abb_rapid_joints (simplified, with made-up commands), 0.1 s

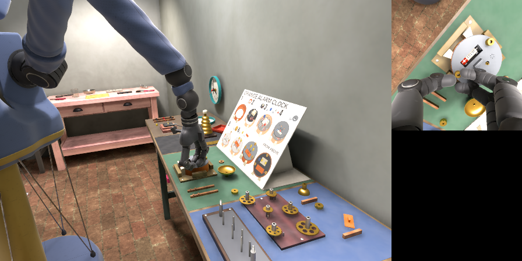R joints 41 137 -97 116 -31 16 92, 61 -859 850, 12 0 -99, 95 -30 11, 1, tips 0 -13 158, 15 16 161, -15 7 157. Torso joints 630. Base. Camera -760 -1134 1281, 90 29 -32, 29 -96 -6
MoveAbsJ [41.0,137.5,-96.7,116.2,-30.7,15.6,92.3], v10, fine, tool0;
g_MoveTo 1.3;
Set_thumb [0.0,-12.6,157.9];
Set_index [15.2,15.5,160.9];
Set_middle [-15.2,6.9,157.5];
Set_torso [629.7];
Set_base [0.0,0.0,0.0];

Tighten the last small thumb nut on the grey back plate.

MoveAbsJ [44.5,137.8,-96.7,116.3,-34.5,14.6,115.0], v150, fine, tool0;
g_MoveTo 0.0;
Set_thumb [0.0,-7.9,155.4];
Set_index [15.2,8.3,157.4];
Set_middle [-15.2,6.6,157.3];
Set_base [0.1,0.0,0.0];
